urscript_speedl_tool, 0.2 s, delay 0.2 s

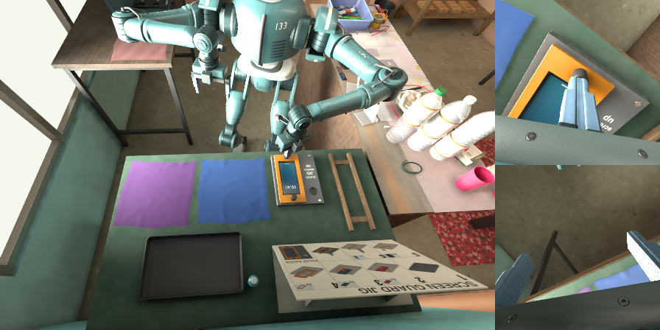R -110 619 666, 0 100 0, 97 0 -24, 110. L 184 735 466, 1 100 -1, 90 0 43, 0. Base. Camera 798, 3 87 49, 100 -4 0

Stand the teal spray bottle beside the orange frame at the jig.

speedl(in_tool([0.000, 0.000, 0.000, 0.00, 0.00, 0.00]), a=5) # right
rq_move(0) # right
speedl(in_tool([-0.030, -0.047, -0.076, 0.01, 0.10, -0.87]), a=5) # left
rq_move(151) # left
set_base([0.000, 0.000, 0.00])
